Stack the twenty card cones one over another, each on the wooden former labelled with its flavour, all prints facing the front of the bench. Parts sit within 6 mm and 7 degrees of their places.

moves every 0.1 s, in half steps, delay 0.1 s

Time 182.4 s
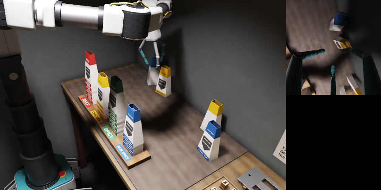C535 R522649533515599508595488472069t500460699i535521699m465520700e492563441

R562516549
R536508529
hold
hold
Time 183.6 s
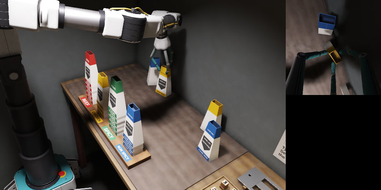C535 R535663542517598511595486473044t500472699i525515699m476514699e489571453

Rt500500501i499499500m500500501
Rt500500501i499499500m500500501
Rt500505500i493496499m506497499
R496494500t500507498i492495498m508496498
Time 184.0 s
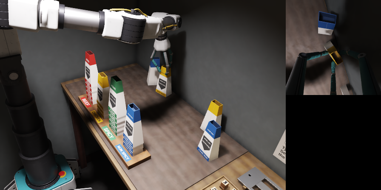C535 R535665542518598511595486473040t500474700i523513700m478513700e489572453

R489472496t500507498i491495498m508496498
R479444488
R460416474500502500500
R440398460500504500500
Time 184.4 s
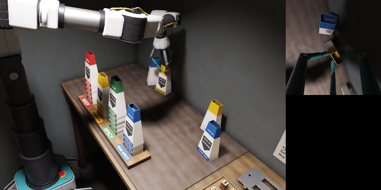C535 R534660541518598511595486473033t500478699i523514700m482509699e490571452

R425392446499506502500
R417392441497506501500
R413394439496508502500
R409394438496508502500
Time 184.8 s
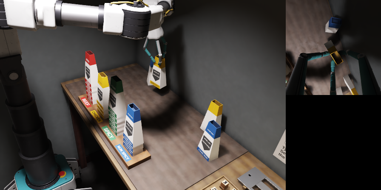C535 R523644533518598511594486470033t500478699i523514700m482509699e493562440

R409394438498508503500
R410396437498508503500
R410396437498508503500
R410396437496510502500e495452446
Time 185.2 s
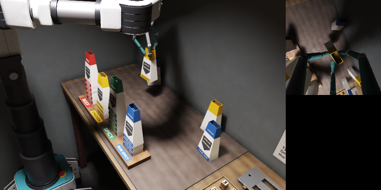C535 R509628523518598510593486466033t500478699i522514700m482509699e493554429

R411396438496510502500e493450449
R410396437496510502500e491448453
R410398437495508504500
R410398437498508503500
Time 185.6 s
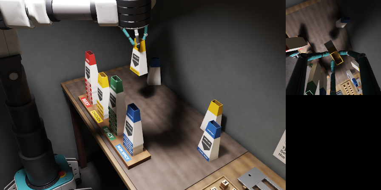C535 R496612513517598508591487461033t500478699i522514700m482509699e492547421

R408400436498508503500
R405410433498510503500
R397434427496510502500
R390462423496510502500
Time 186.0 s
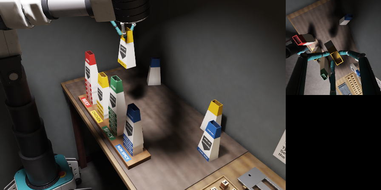C535 R484599504516598507590488458033t500478699i522514700m482509699e491540414

R387492420e487492452
R392512424e487498452
R406520435498502503500
R428520450
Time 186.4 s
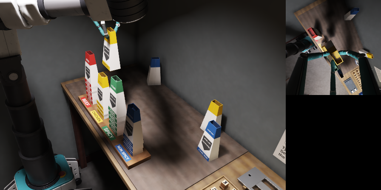C535 R465596490516599505588488454033t500478699i522514700m482509699e489537408

R453514469
hold
hold
hold
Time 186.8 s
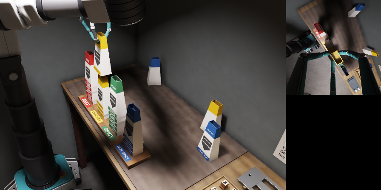C535 R458598485515599505588489454033t500478699i522514700m482509699e488538405

R496498500t500501500i494496499m503500500
hold
R496502500
R493526500499498497500
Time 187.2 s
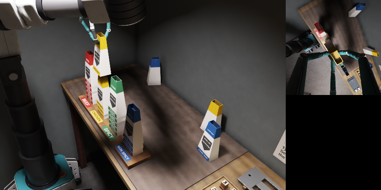C535 R458598485515599504588489454033t500478699i523513700m482509699e488538405

R491556499499496495500
R491592499
R493618500500496496500e503556490
R495636501e502562489
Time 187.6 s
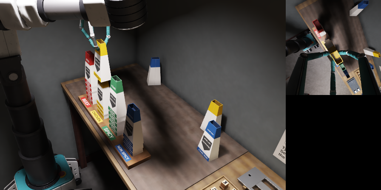C535 R457608485517599504588487455033t500478699i523513700m482509699e489541406

R496642500
R496630500
R496608500t500503499i492495497m504500498
R496580500t500504499
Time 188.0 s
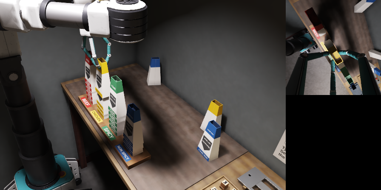C535 R457629485517598504589486456033t500478699i523513700m482509699e490551407

R495554501t500503499i493496498m503500499
R496530500t500502500
Ri494496499
hold
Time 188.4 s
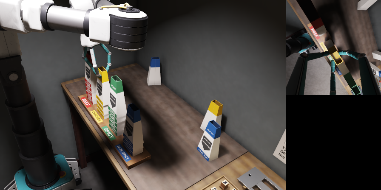C535 R457638485517598504589486456033t500478699i522514699m481508699e490557407

Rm503501499
hold
hold
R496498502t500501500i497498499m501500500
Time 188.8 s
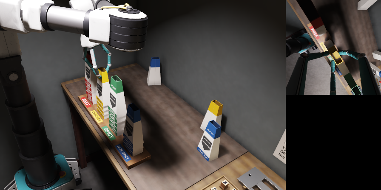C535 R457638484517598505589486456033t500478699i523514700m481509698e490557407

R496500502t500499500i499500500m500500501
Ri501500500m499500500
Rt500498500i502501500m499501500
R497496501t500498500i502501500m498502500
